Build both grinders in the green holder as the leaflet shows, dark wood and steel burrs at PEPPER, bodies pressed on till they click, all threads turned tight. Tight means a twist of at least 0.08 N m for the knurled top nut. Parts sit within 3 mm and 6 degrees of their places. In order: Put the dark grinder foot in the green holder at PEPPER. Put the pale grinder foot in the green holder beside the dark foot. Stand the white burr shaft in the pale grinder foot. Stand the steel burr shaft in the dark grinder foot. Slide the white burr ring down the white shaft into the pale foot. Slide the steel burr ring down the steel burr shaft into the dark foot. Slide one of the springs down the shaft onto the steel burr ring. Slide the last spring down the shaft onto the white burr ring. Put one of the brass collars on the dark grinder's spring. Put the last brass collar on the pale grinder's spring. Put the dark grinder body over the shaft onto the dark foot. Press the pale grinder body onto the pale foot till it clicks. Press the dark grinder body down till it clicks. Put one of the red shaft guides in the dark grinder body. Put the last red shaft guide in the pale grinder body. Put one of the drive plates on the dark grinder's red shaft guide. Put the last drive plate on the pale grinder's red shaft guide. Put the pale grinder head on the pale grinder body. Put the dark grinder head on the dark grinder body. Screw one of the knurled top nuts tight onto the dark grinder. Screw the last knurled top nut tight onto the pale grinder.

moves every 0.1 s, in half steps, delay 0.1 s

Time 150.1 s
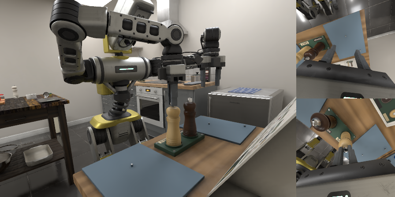C511 R518531378500600500497500400016e448466360 L568523425500600500598500520060e583491492

R500502500500606500500
R500502500500608500500
R500502500500608500500
R500502500500606500500
R500502500500606500500
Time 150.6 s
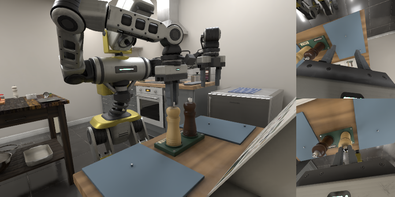C511 R518531378500600500414501450016e449459365 L568523425500600500598500520060e583491492

R500502500500608500500e505470527
R500502500500608500500
R500502500500608500500
R500502500501606501500
R500502500501606501500
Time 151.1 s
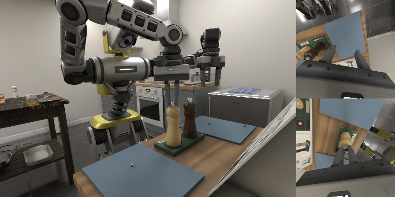C511 R518531378500600500412500547016e450452372 L568523425500600500598500520060e583491492

R500502500500600500510
R500502500500562500509
R500502500500522500500
hold
hold
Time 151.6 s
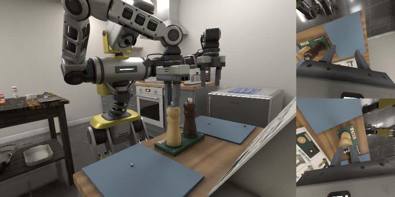C511 R518532378500600500444500583025e451448376 L568523425500600500598500520060e583491492

hold
R500500500500456500500
R500500500500412500500
R500500500500396500500
R501500499500396500500
R501500499500396500500e496522477
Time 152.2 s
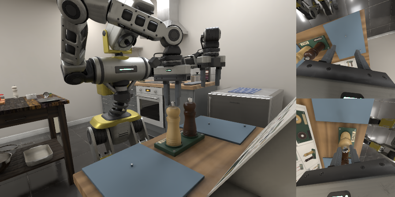C511 R518532378500600500406500534025e450454370 L568523425500600500598500520060e583491492

R500500500499394501500
R499500501499394501500
R500500500500396500500
R500500500500396500500
R500500500500396500500
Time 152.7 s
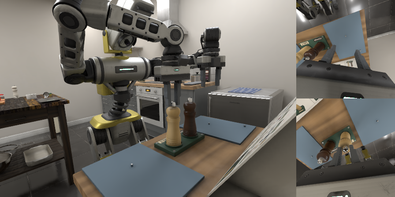C511 R518531378500600500420500440025e449461364 L568523425500600500598500520060e583491492

R500500500500396500500
R500500500500396500500e498520487
R500500500500394500500
R500500500500394500500
R500500500500396500500
